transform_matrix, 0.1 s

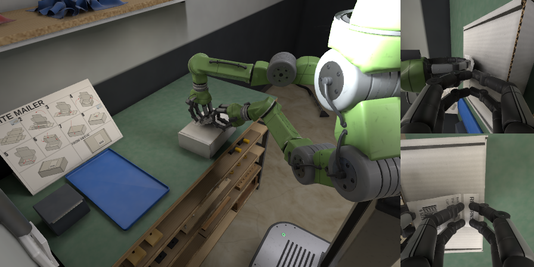R 614 -38 95, 1 0 -100, 100 1 1, 7, tips 18 -12 146, 18 11 146, -18 11 146, -18 -12 146. L 536 -37 124, 88 1 -47, -47 -1 -88, 0, tips 18 13 142, 18 1 137, -18 -1 138, -18 11 141. Base. Camera 73 688 727, 47 -62 -62, -81 -58 -4
right matrix: -0.011 1.000 0.007 0.614 1.000 0.011 0.002 -0.038 0.002 0.007 -1.000 0.095; gripper: 0.007; thumb: 0.018 -0.012 0.146; index: 0.018 0.011 0.146; middle: -0.018 0.011 0.146; ring: -0.018 -0.012 0.146
left matrix: 0.010 -0.470 0.883 0.536 -1.000 -0.008 0.007 -0.037 0.004 -0.883 -0.470 0.124; gripper: 0.000; thumb: 0.018 0.013 0.142; index: 0.018 0.001 0.137; middle: -0.018 -0.001 0.138; ring: -0.018 0.011 0.141
base: 0.000 0.000 0.000

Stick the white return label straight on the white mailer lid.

right matrix: -0.012 1.000 0.000 0.613 1.000 0.012 0.005 -0.039 0.005 0.000 -1.000 0.090; gripper: 0.010; index: 0.018 0.014 0.148; middle: -0.018 0.013 0.147; ring: -0.018 -0.013 0.147
left matrix: 0.010 -0.471 0.882 0.530 -1.000 -0.007 0.008 -0.037 0.003 -0.882 -0.471 0.122; gripper: 0.011; thumb: 0.018 0.021 0.145; index: 0.018 -0.009 0.143; middle: -0.018 -0.009 0.143; ring: -0.018 0.017 0.145
